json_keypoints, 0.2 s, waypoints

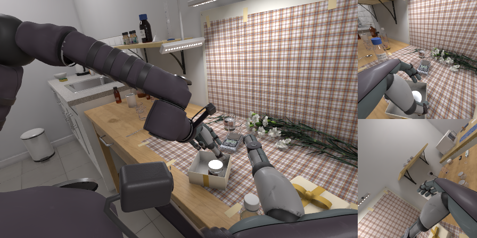R 592 -189 313, 84 54 2, 54 -84 2, 114, tips 15 -24 137, 21 109 141, 4 109 141, -13 110 136, -28 111 118. L 687 104 111, 53 -24 -81, -41 -91 0, 58, tips 15 -6 139, 23 -79 141, 6 -78 141, -9 -32 70, -22 -31 62. Camera 393 -282 451, 37 83 -42, 88 -46 -13
{"right": {"points": [491.6, -254.4, 310.6, 555.7, -132.8, 311.8, 628.8, -245.3, 314.7], "thumb": [15.1, -24.4, 137.4], "index": [21.1, 109.2, 140.6], "middle": [3.9, 109.5, 140.5], "ring": [-12.6, 110.0, 135.9], "little": [-28.1, 111.1, 118.2]}, "left": {"points": [623.3, 132.2, 208.7, 671.2, 68.3, 111.0, 703.0, 139.2, 111.2], "thumb": [15.0, -5.8, 139.3], "index": [23.4, -78.6, 141.0], "middle": [6.3, -78.4, 140.7], "ring": [-8.7, -32.4, 70.2], "little": [-22.2, -31.4, 62.3]}}

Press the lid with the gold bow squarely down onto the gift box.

{"right": {"points": [491.8, -254.4, 310.5, 555.9, -132.8, 311.7, 628.9, -245.4, 314.7]}, "left": {"points": [645.9, 115.0, 214.4, 684.2, 46.1, 117.4, 723.8, 103.2, 117.4], "thumb": [15.0, -9.8, 140.3], "index": [23.4, -73.6, 141.0], "middle": [6.3, -73.4, 140.7], "ring": [-8.7, -32.4, 70.3], "little": [-22.2, -31.2, 62.2]}}
